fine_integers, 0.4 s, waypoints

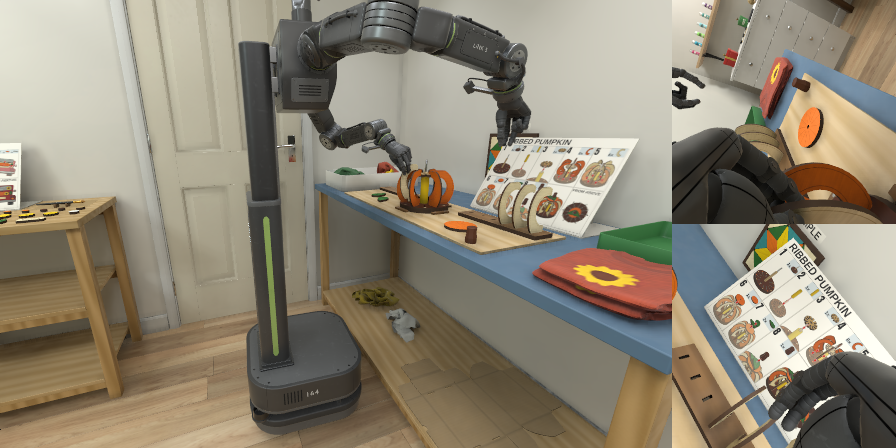R 488 -438 1063, 0 0 -100, 90 43 0, 24, tips 13 21 104, 20 57 105, 5 57 105, -9 33 56, -18 33 50. L 395 -89 952, 43 -11 -90, -4 99 -14, 0, tips 11 -32 104, 19 -43 105, 5 -45 105, -9 -36 47, -18 -35 43. Base. Camera -162 -1119 1088, 26 92 -28, 96 -28 -1
48831,-43838,106259,-16808,-26533,-55,2380,1289,2100,10422,1996,5740,10540,516,5740,10508,-850,3340,5563,-1821,3261,5008,39472,-8930,95171,-957,26932,-1794,0,1140,-3206,10364,1909,-4343,10488,473,-4488,10516,-876,-3615,4695,-1837,-3534,4267,0,0,0

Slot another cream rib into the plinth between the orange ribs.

48838,-43870,106243,-16809,-26535,-71,2415,1300,2136,10497,1994,5744,10538,577,5783,10466,-852,3343,5577,-1803,3262,5010,39952,-8884,94461,-1047,26954,-1913,0,1713,-6522,8459,1472,-2282,9247,392,-2697,9390,-907,-3557,4671,-1801,-3533,4258,-3,-1,0
